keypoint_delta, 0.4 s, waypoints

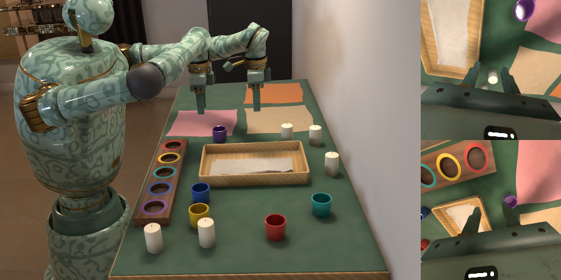R -69 515 1301, -1 100 0, 9 0 100, 46. L 106 514 1287, 0 100 0, 10 0 99, 46. Base. Camera 1467, -3 44 90, 100 8 0

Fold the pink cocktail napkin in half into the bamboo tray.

R500500500 L500500500 B447583491
